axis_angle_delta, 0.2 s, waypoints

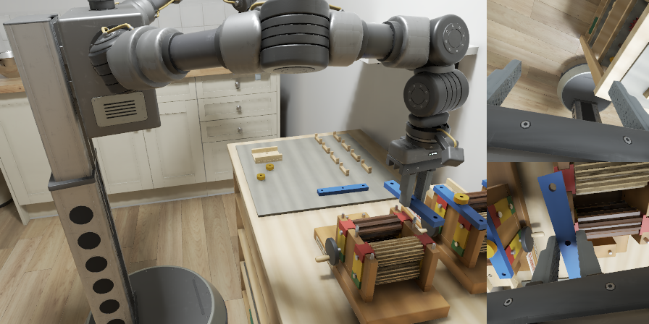R 546 -592 178, 0 2 -100, -100 4 0, 22. L 552 310 220, 0 0 -100, 0 -100 0, 110. Base. Camera 68 -1049 575, 27 85 -46, 95 -32 -5

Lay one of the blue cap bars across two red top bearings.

right position: 1.2 -1.6 -0.5; rotation: -0.16 -0.02 -0.99 6.2; gripper: 0.0
left position: 0.0 0.0 0.0
base: 0.0 0.0 0.0
